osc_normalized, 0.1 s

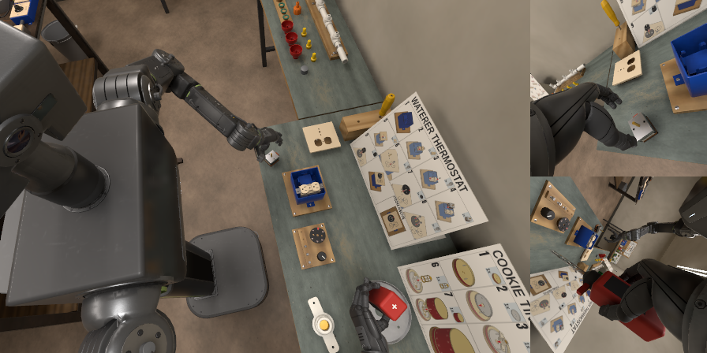R 494 -229 291, 79 56 -26, -58 82 0, 36, tips 19 10 104, 17 59 106, 2 57 106, -10 55 102, -24 83 88. L 357 296 96, 0 0 -100, -87 -49 0, 60, tips 12 -3 105, 20 -76 106, 5 -75 105, -8 -33 56, -18 -33 51. Base. Camera 286 -184 953, 3 40 -92, 98 -20 -6

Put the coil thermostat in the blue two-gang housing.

[0.000, 0.000, 0.000, 0.000, 0.000, 0.000, 0.48, 0.000, 0.000, 0.000, 0.000, 0.000, 0.000, 0.000, 0.000, 0.000, 0.000, 0.000, 0.000, 0.000, 0.000, 0.000, 0.000, 0.002, -0.076, 0.001, 0.001, 0.007, -0.48, 0.000, 0.000, 0.000, 0.000, 0.000, 0.000, 0.000, 0.000, 0.000, 0.000, 0.000, 0.000, 0.000, 0.000, 0.000, 0.000, 0.000, 0.000]
